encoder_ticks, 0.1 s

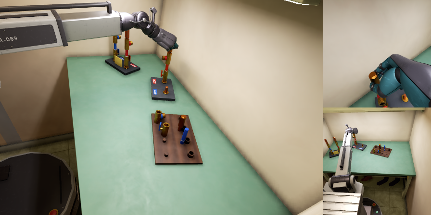R joints -9 94 189 -17 -38 85, 901 131 257, 56 51 -65, 65 -76 -3, 18, tips 15 29 122, 24 62 123, 6 62 122, -8 29 64, -17 31 56. Torso joints 634. Base. Camera 422 -683 605, 40 66 -64, 90 -41 15
1944,3116,189,1853,1612,3012,18,15,29,122,24,62,123,6,62,122,-8,29,64,-17,31,56,634,0,0,2048

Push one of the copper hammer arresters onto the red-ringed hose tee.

1944,3115,189,1853,1615,3012,19,15,28,123,24,63,123,6,63,122,-9,29,64,-17,31,57,634,0,0,2048
